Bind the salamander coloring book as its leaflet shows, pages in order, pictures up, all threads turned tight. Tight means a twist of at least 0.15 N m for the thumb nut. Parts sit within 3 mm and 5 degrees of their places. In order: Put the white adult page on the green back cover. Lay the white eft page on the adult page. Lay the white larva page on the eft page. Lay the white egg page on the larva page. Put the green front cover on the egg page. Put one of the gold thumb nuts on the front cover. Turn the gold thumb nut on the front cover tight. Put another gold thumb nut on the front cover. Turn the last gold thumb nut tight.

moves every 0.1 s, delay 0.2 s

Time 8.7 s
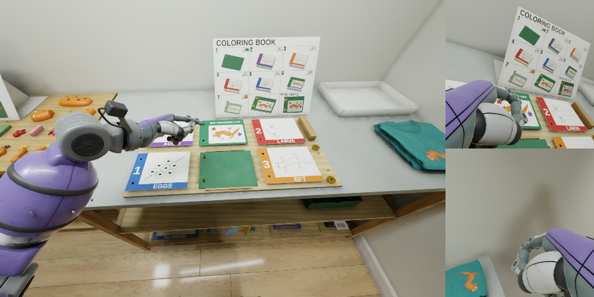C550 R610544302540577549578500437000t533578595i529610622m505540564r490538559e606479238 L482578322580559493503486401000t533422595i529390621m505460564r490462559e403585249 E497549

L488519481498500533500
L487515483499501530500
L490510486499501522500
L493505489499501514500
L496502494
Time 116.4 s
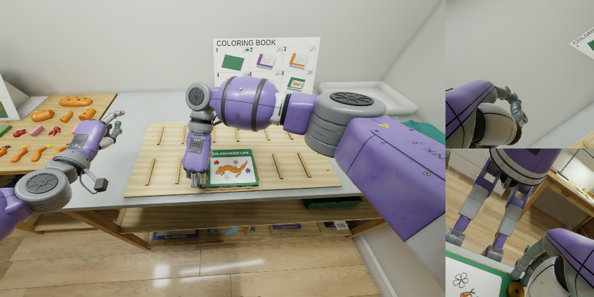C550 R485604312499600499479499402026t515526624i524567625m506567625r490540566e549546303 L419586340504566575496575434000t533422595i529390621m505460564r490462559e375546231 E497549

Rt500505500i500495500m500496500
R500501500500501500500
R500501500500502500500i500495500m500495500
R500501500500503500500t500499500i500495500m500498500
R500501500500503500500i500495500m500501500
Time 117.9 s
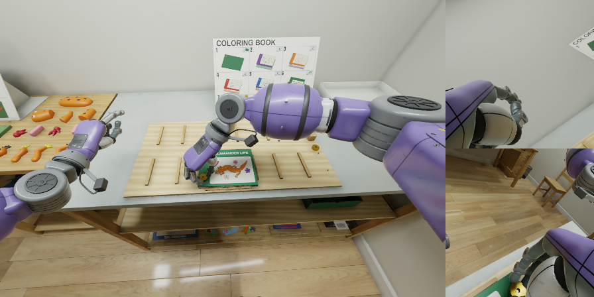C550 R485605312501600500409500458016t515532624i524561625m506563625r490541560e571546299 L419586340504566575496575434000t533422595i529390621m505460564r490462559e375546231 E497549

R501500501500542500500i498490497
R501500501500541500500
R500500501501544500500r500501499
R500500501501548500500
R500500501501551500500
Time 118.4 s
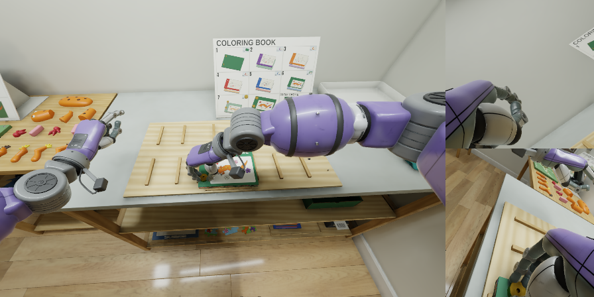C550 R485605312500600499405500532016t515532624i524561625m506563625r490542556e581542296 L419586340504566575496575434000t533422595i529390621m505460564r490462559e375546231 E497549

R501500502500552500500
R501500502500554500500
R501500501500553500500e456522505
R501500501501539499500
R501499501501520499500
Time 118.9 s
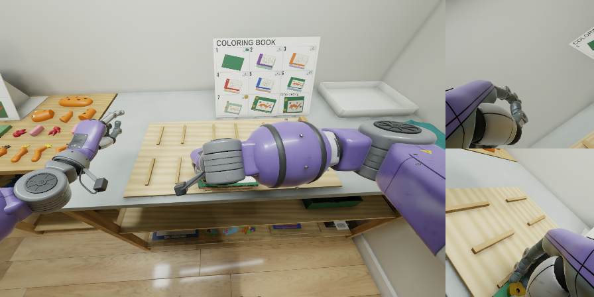C550 R484605312499600499458501591016t515531624i524561625m506563625r490542556e572556296 L419586340504566575496575434000t533422595i529390621m505460564r490462559e375546231 E497549

hold
hold
R500500500500500500500
hold
Rt504521493i498492497m499488495r499501500
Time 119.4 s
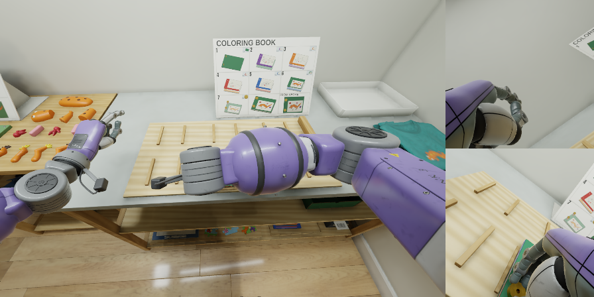C550 R484604312499600500492500600016t514531624i524560625m506563625r490542556e562560297 L419586340504566575496575434000t533422595i529390621m505460564r490462559e375546231 E497549

hold
hold
R500500500
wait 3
R502500500500498500500t503513496i499495498m500492497
R502500501500495499500t501502500i500499500m500499500
R502500501500490499500t500499500i500501500m500501500
R502500501500484499500t499499500i500501500m500502500
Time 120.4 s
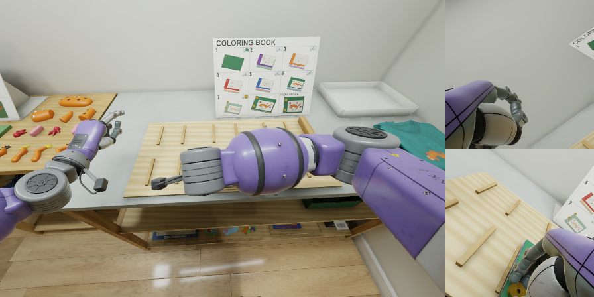C550 R484605312499600500491500600016t513531624i523560625m506563625r489543556e562560297 L419586340504566575496575434000t533422595i529390621m505460564r490462559e375546231 E497549

R502500500499469500500t499499500i500502500m500503500
R501500500499454500500t499499500i500502500m500503500e539480495
R501500500500447500500t499499499i500503500
R500500500500444501500e530470497
R500500499499449501500e518467501
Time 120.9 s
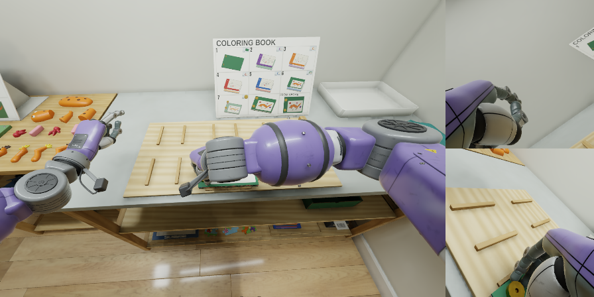C550 R485605312501600499451501587022t513527625i524563625m506566625r489543556e573555296 L419586340504566575496575434000t533422595i529390621m505460564r490462559e375546231 E497549

R500499500499453501500i499500499
R500499500499457501500i500501500r500499501
R500499501500459501500t501500500
R500500501500459501500
R499499501499455501500r500500501e481521504
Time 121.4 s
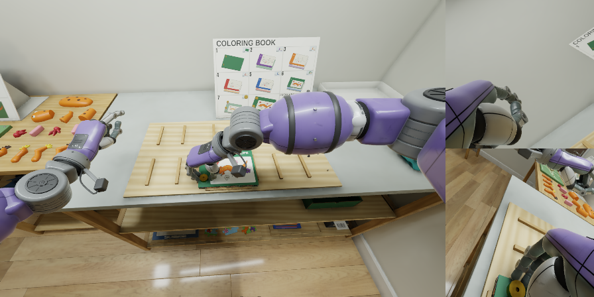C550 R485605312501600500402501519025t513527624i523565625m506567625r489543556e580541296 L419586340504566575496575434000t533422595i529390621m505460564r490462559e375546231 E497549

R499500500499449501500i500499500
R500500499499445501500r500499503
R499500500500445500500t501500501i500501500r501499505
R499500500500444500500r501499505
R499500500501446499500r500499504e447494508
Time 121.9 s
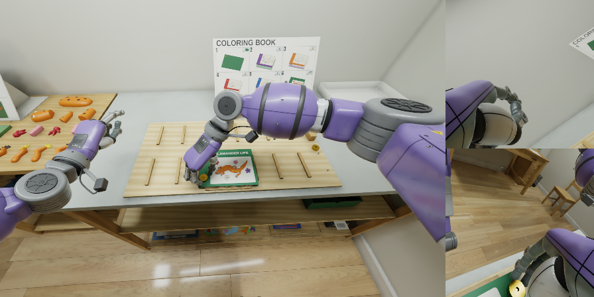C550 R485605312499600500426499433025t514527624i524566625m506567625r489542559e569547299 L419586340504566575496575434000t533422595i529390621m505460564r490462559e374546231 E497549

R500500500501460499500r500499503
R500500500500481499500r500499503
hold
hold
hold
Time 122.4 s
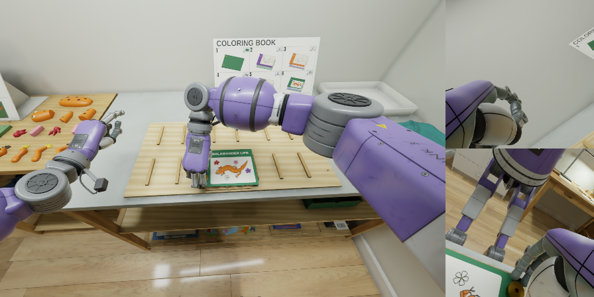C550 R485605312499600499481499402026t515527625i524567625m506567625r490540564e549547303 L419586340504566575496575434000t533422595i529390621m505460564r490462559e375546231 E497549

hold
Rt500505500i500496500m501496500
Rt500506500i500495500m501495500
Rt500506500i500495500m500495500
Rt500500499i500495500
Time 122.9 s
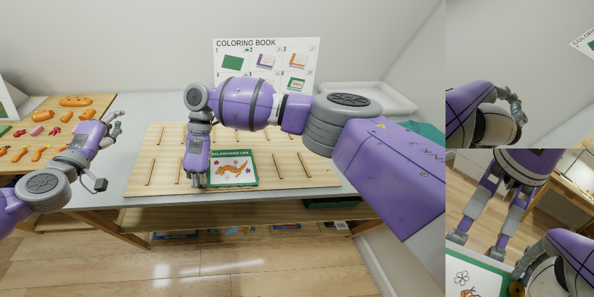C550 R485605312500600499482499402024t515527625i524566625m506566625r490540566e548547303 L419586340504566575496575434000t533422595i529390621m505460564r490462559e375546231 E497549

Rt501508498i499497499m500497499
Rt502518494i499493497m500493496r500501498
Rt502523493i498492497m500491496r500500497
Rt502519494m499493496
Rm499492497r500500497
Ri499491497r500500497
Rt503519494i499490497
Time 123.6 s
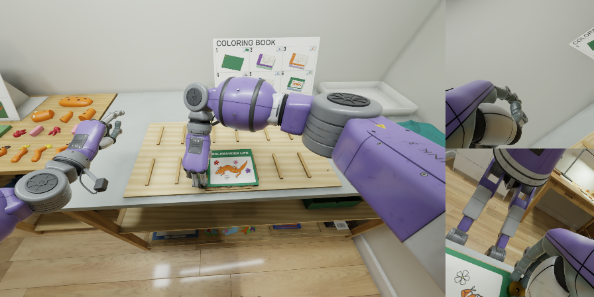C550 R485605312500600499481499402016t514531624i524563625m506563625r490540563e548547303 L419586340504566575496575434000t533422595i529390621m505460564r490462559e375546231 E497549

Rm500491497r500501497
hold
Rt503520493r500501497
hold
R500500500501501500500
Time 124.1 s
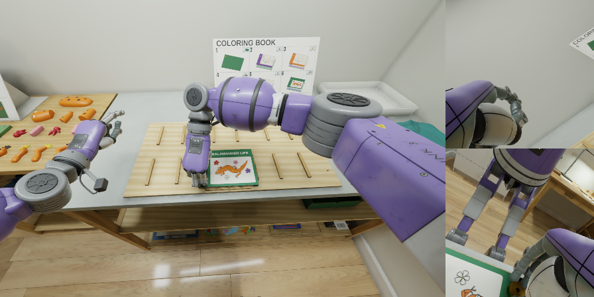C550 R485605312500600499482499402016t514531624i524563625m506562625r490541559e548547303 L419586340504566575496575434000t533422595i529390621m505460564r490462559e375546231 E497549

R500499500501504500500m500491496r500501499
R500499500500508500500
R500500500500514500500
R501500500500521500500t504522492i498489496m499490495r500501499
R501500500500532500500t505524491i498488496m499489495e531501497
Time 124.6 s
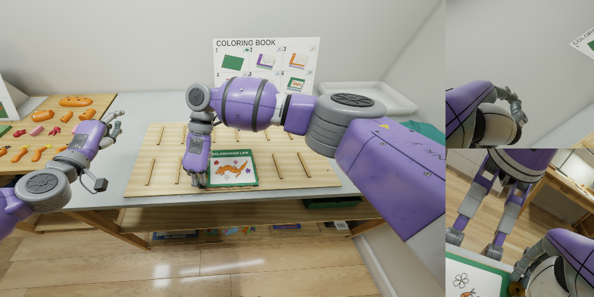C550 R485605312500600500474500403016t514532624i524563625m506563625r490542556e550547303 L419586340504566575496575434000t533422595i529390621m505460564r490462559e375546231 E497549

R501500501500540500500m499488495
R501499501500545500500t507523491
R501499500500546501500i497489496e540497491
R501499500500546501500
R501499500500546501500t509523492
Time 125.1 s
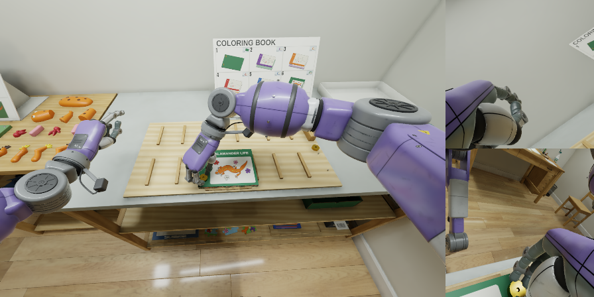C550 R485605312501600500428500431015t511532624i525562625m506563625r490543556e565548300 L419586340504566575496575434000t533422595i529390621m505460564r490462559e375546231 E497549

R501500501500545500500
R501500500500544500500e520497492
R501500501500545500500t511523492m500486494e515508491
R501500500500543500500
R501499501501539500500
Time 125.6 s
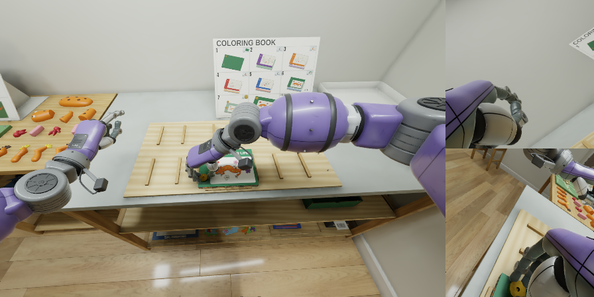C550 R485605312500600499400500510016t511532624i524562625m506564626r490543556e580545296 L419586340504566575496575434000t533422595i529390621m505460564r490462559e375546231 E497549

R501500502501533500500
R501500502501531500500
R502499503501528500500t505522492m498484493
R502499503501517500500
R502500503501507499500
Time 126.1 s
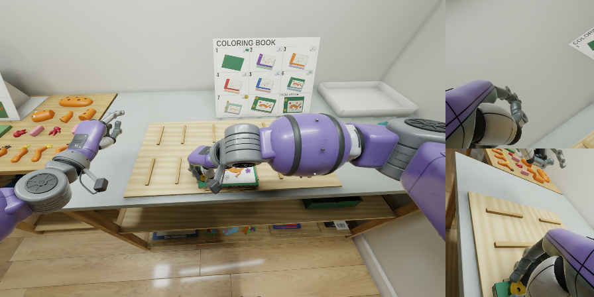C550 R485605311499600499421500562015t515533624i524561625m507565626r490543556e580553293 L419586340504566575496575434000t533422595i529390621m505460564r490462559e375546232 E497549

hold
hold
R502500502500514499500
R502500502500526499500e483509504
R502500502500522500500
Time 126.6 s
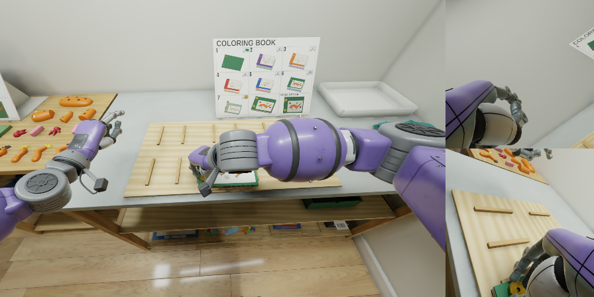C550 R485605312499600500432500573014t515533624i524562625m505563625r490543556e578555293 L419586340504566575496575434000t533422595i529390621m505460564r490462559e375546232 E497549

hold
R502500503501503499500
hold
hold
R503501502500515499500
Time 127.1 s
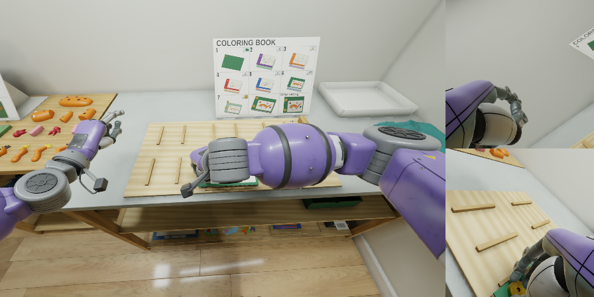C550 R484604312499600500451500587015t514533624i524561625m505563625r490543556e574558294 L419586340504566575496575434000t533422595i529390621m505460564r490462559e375546231 E497549

R503501502500526499500
R502500502500521499500
R502500502500510499500
R503500502
Rt509523492i497489497
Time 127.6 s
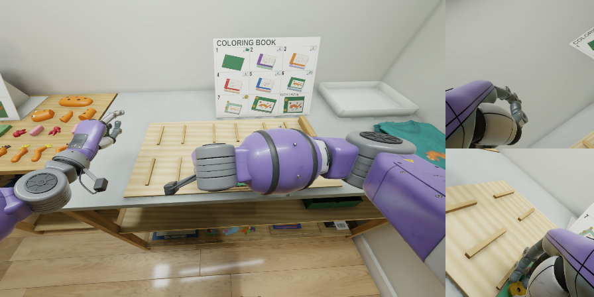C550 R485604311499600500473500596015t513533624i525561625m505563625r490543556e568561295 L419586340504566575496575434000t533422595i529390621m505460564r490462559e375546231 E497549

R500500500500500500500
hold
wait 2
R500500500500500500500
hold
hold
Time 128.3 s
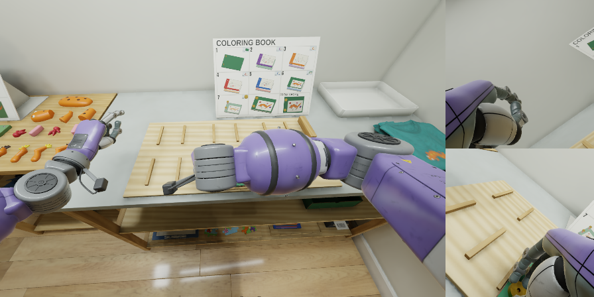C550 R484604311498600500473500596015t513532624i524561625m505563625r490543556e567562295 L419586340504566575496575434000t533422595i529390621m505460564r490462559e375546231 E497549

Rt510523491i497489495
Rt510522492i497489496m501487494
R501500501t505511497i498495498m501494497
R503500502500501499500t499500500i500500501m499500500
R504500502500501498500t500499500i500501500m499501500
R503499502t500499500i500502500m499501500
R501499501500500499500t500499499i500501499m500503500
R500499500t500498500i500502500m500504500
Rt500496500i500503500m500503500
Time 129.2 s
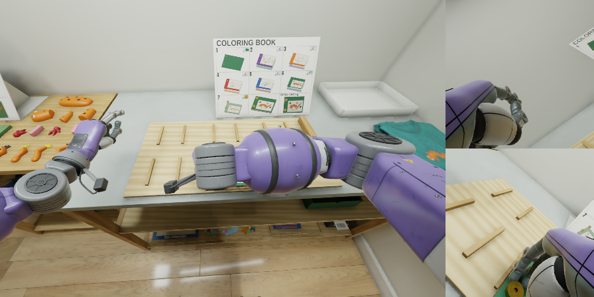C550 R485604312500600500473500596019t512530625i525564626m504564625r490543556e568561295 L419586340504566575496575434000t533422595i529390621m505460564r490462559e375546231 E497549

Rt500497500m500501500
Rt501498500m501500500r500498504
Rt502500500i499501500r500499505
Rt502500500m501500500r500499505
R500498500t502494500i499506500m501505500r500499506
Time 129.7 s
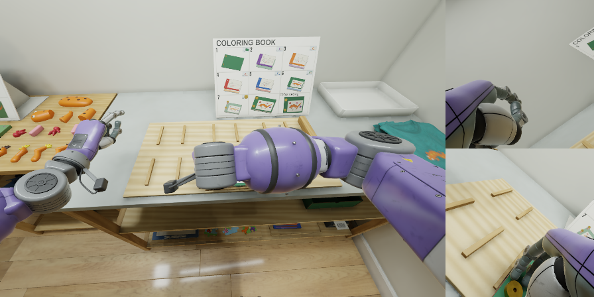C550 R485604312500600500473500596026t512526624i525567625m505568625r490543556e567561295 L419586340504566575496575434000t533422595i529390621m505460564r490462559e375546231 E497549

R500496500m501506500r500499505
R500492500r500499504
R500490500
R504487501500502500500
R509485503500505500500r500500501
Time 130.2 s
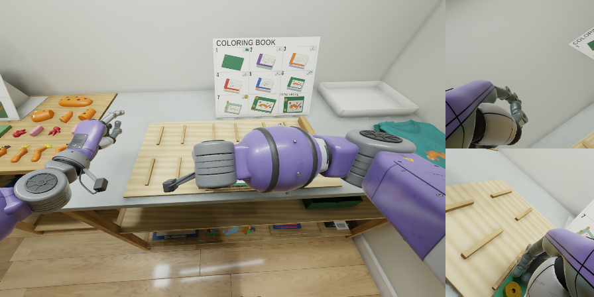C550 R485603312500600500473500596037t515521624i524573625m506573625r490541565e567561295 L419586340504566575496575434000t533422595i529390621m505460564r490462559e375546231 E497549

R520487507500510500500
R533492512500514500500e522493495
R544498515500516500500e531494491
R551499518500517500500e536494487
R552500518500517500500e537495484
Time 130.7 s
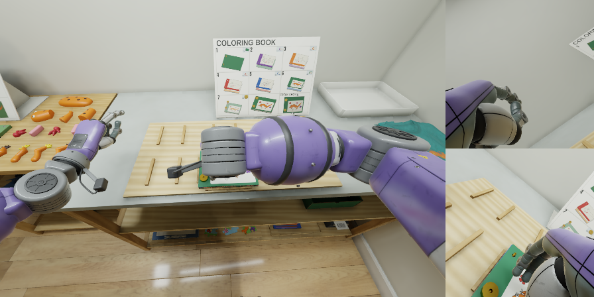C550 R491597314500600500482500598038t515520624i524573625m506573625r490540566e572558295 L419586340504566575496575434000t533422595i529390621m505460564r490462559e375546231 E497549

R552499518500517500500e535493482
R553500518500517500500e533492481
R554500519500518500500e532491480
R554500518500517499500e529491480
R554500518500517499500e526491480
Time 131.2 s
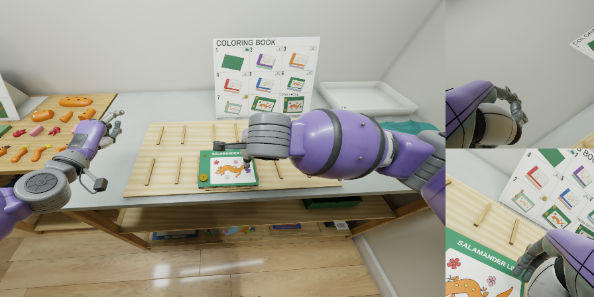C550 R519596323499600500515500599038t515520624i524573625m506573625r490540566e591555286 L419586340504566575496575434000t533422595i529390621m505460564r490462559e375546231 E497549

R554500518500518499500e524491481
R553500519500518500500e521491482
R553499519500517500500e518491483
R552500518500517500500e515492485
R553500518500517499500e513492487
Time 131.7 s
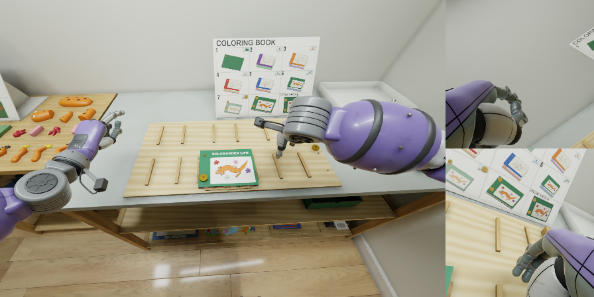C550 R544596332500600500542500591038t515520624i524573625m506573625r490540566e604550276 L419586340504566575496575434000t533422595i529390621m505460564r490462559e375546231 E497549

R552500518500517499500
R549500517500517500500
R542502514501517500500
R532507511501515499500
R519512507500511499500
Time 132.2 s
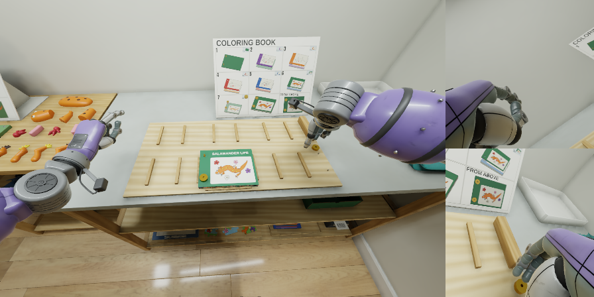C550 R571596341499600499568501574038t515520624i524573625m506573625r490540566e610546270 L419586340504566575496575434000t533422595i529390621m505460564r490462559e375546231 E497549

R509512504500507499500
R503507501
hold
hold
Ri500499500m500499500
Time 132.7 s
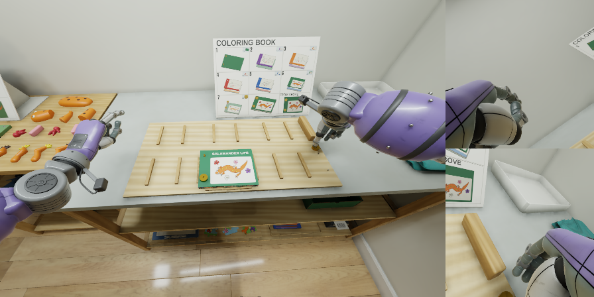C550 R583600345500600500581500559038t515520624i524573625m506573625r490540566e609548270 L419586340504566575496575434000t533422595i529390621m505460564r490462559e375546231 E497549

R499502499t500503500i500498500
R499506498t501508499i500496499m500496499r500500498
R499509499t500502500i500499500m500499500r500499500
R499511499t500499500i500501500
R500512500r500500501
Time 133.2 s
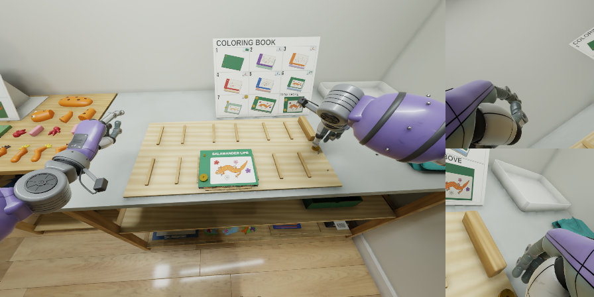C550 R583602344500600500581500559034t515523624i524571625m506572625r490541566e609548270 L419586340504566575496575434000t533422595i529390621m505460564r490462559e375546231 E497549

R500512500
R500509500
R499507500
R500504500
R500502500
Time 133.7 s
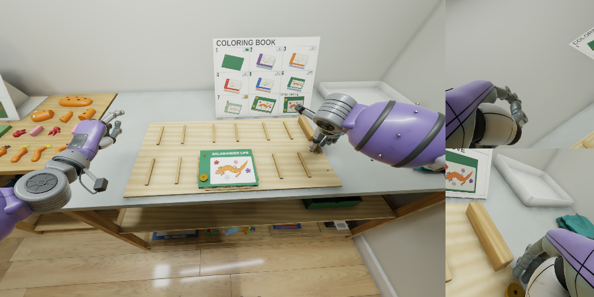C550 R583607344500600500581500559035t515522624i524572625m506572625r490540566e608550270 L419586340504566575496575434000t533422595i529390621m505460564r490462559e375546231 E497549

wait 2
Rt500502500i500497500m500497500
Rt500505500i500495500m500495500
Rm500495500
Rt500504500i500495500m500495500
Rt500503500i500495500m500495500
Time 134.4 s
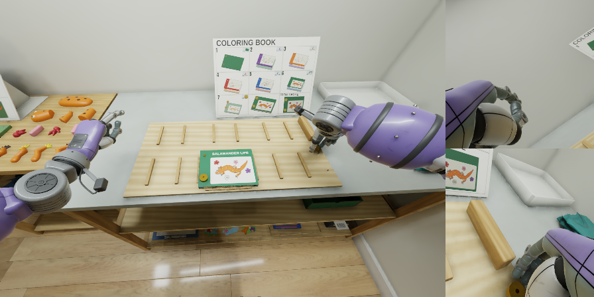C550 R583608344500600500581500559031t515524624i524569625m506569625r490540566e608551270 L419586340504566575496575434000t533422595i529390621m505460564r490462559e375546231 E497549

Rt500503500i500495500m500495500
Rt500504500i500495500m500495500
Rt500499500i500495500m500499500
Rt500501500i500499500m500499500
Rt500507498i499498499m500497498r500500499
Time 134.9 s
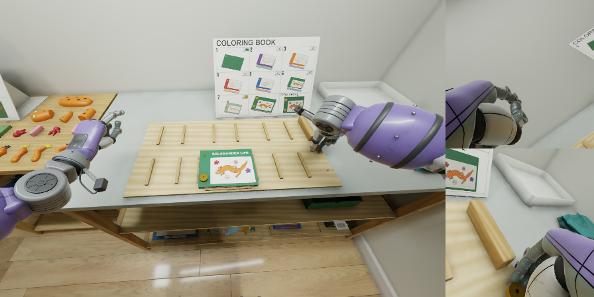C550 R583608344500600500581500559019t515528625i524562626m506562626r490540566e608551270 L419586340504566575496575434000t533422595i529390621m505460564r490462559e375546231 E497549

Rt501514496i499497498m500494497r500500497
Rt501511497m500495498
Ri500496499r500500497
R500499500m499494498r500500497
R500497500
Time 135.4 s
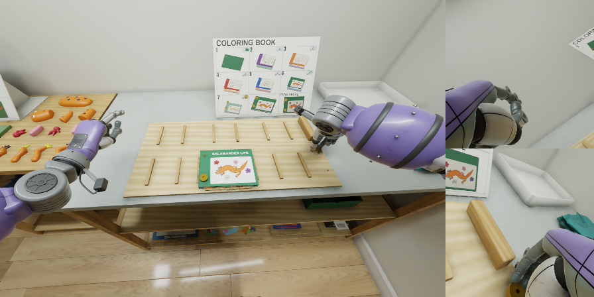C550 R583608344500600500581500559017t515529624i523561625m507562625r490540563e608551270 L419586340504566575496575434000t533422595i529390621m505460564r490462559e375546231 E497549

R500492500r500500497e501495501
R500488500e502492501
R500485500r500501497
R500484500
R500487500
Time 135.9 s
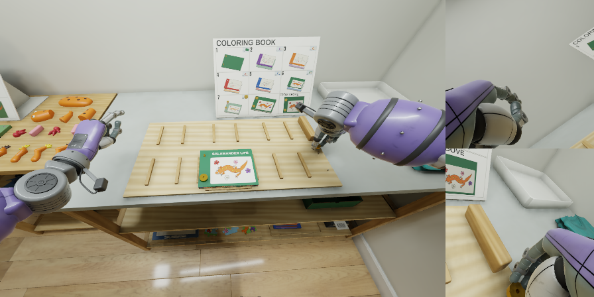C550 R583605344500600500581500559017t515529624i524561625m506562625r490540560e609549270 L419586340504566575496575434000t533422595i529390621m505460564r490462559e375546231 E497549

R501490500i499496499r500501498
R500495500
hold
hold
hold
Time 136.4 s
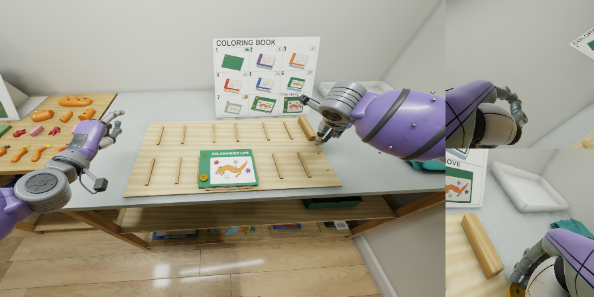C550 R583600344500600500581500559017t515529624i524561625m506562625r490542556e609547270 L419586340504566575496575434000t533422595i529390621m505460564r490462559e375546231 E497549

R495495499500491501500
R488490499500480501500
R477491497500467500500
R465495496500457500500
R455498495500452500500e507494491
R448499494500451501500t500511497i499494498r500501500e504494496
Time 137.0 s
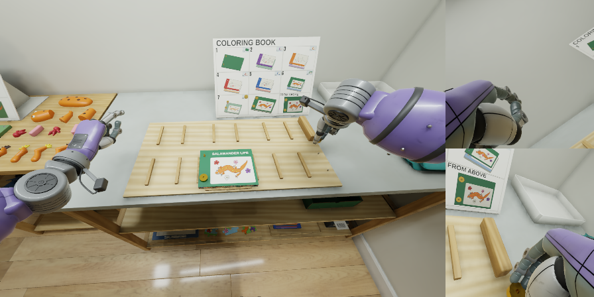C550 R579597344499600500569501572017t515529624i524561625m506562625r490542556e612545267 L419586340504566575496575434000t533422595i529390621m505460564r490462559e375546231 E497549

R445500494500451501500t500513497m500493497
R444500494501451501500i499493498
R444500494500451501500i499494498
R442500494500450501500t502514496m500492497
R442500494500450501500
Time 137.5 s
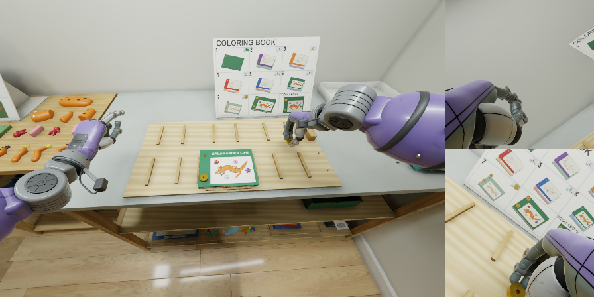C550 R552597341500600500484500599017t515530624i524560625m506562625r490543556e612544266 L419586340504566575496575434000t533422595i529390621m505460564r490462559e375546231 E497549

R442500494500450501500e475503530
R444500494500452501500
R443499494500451501500
R444500494500451501500
R443500494500451501500
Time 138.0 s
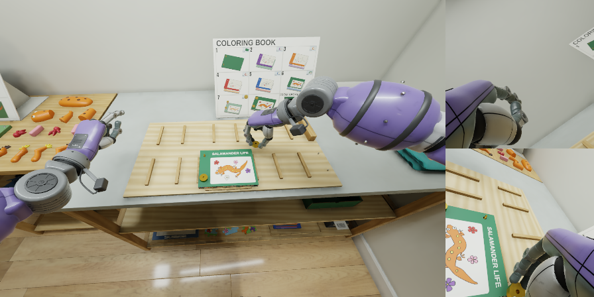C550 R523597338500600500413500550017t515530624i524560625m507562625r490543556e601547280 L419586340504566575496575434000t533422595i529390621m505460564r490462559e375546231 E497549

R443500494500450500500
R447500494501451500500
R454502495501452500500e425494524
R461505495501453500500
R475509498501461500500
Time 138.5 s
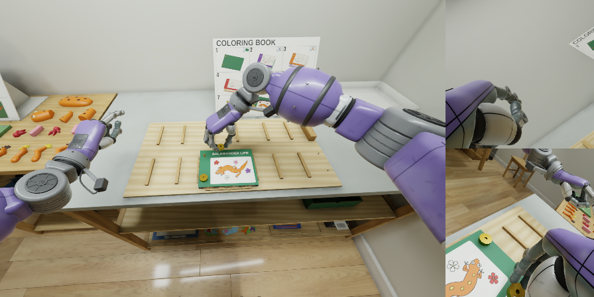C550 R497597336500600499403499475017t515530624i524560625m507562625r490543556e571550298 L419586340504566575496575434000t533422595i529390621m505460564r490462559e375546231 E497549

R487513498500471500500
R497510500500484500500
R499504500501494500500
Rt501509498i499496499m500495498
hold
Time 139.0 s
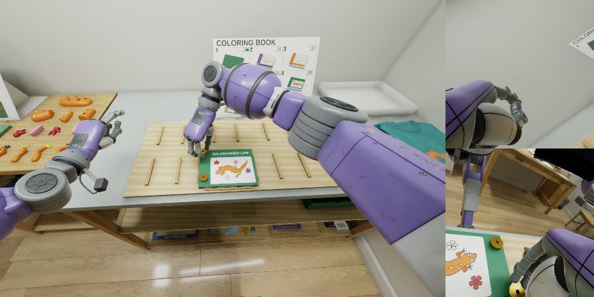C550 R483601334499600499442498419017t515530624i524560625m507562625r490543556e542548302 L419586340504566575496575434000t533422595i529390621m505460564r490462559e375546231 E497549

hold
hold
R501500501
R503501501
R503502501
R501503500
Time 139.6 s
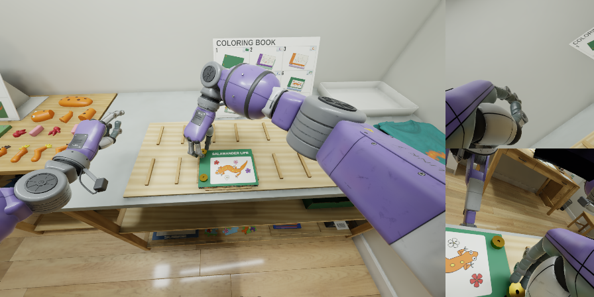C550 R483601334499600500442499418017t515529624i523561625m507562625r490543556e542548302 L419586340504566575496575434000t533422595i529390621m505460564r490462559e375546231 E497549

R500503500
R500504500
R500504500
R500504500
R500504500
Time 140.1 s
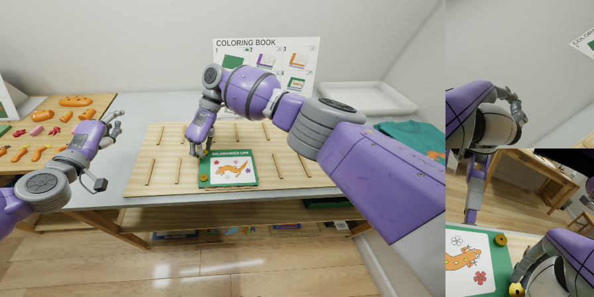C550 R484602334499600500442499418017t515529624i523561625m507562625r490543556e542549302 L419586340504566575496575434000t533422595i529390621m505460564r490462559e375546231 E497549

R500504500
R500503500t501511497
hold
Rt501512497m499494498
Rt501514496i499495498
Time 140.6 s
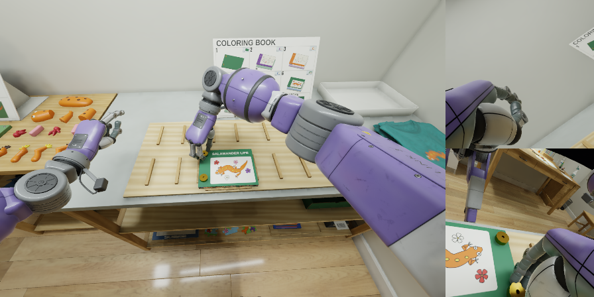C550 R484604334499600500442499418017t515529624i523561625m506562625r490543556e542550302 L419586340504566575496575434000t533422595i529390621m505460564r490462559e375546231 E497549

Ri499494498m499493497
R500502500500504500500
R500502500500512500500
R500502501500527500500t501513496i499495498m500494498e533507499
R500503501500544500500
R500502500499554500500
R501502500499557501500e554505489
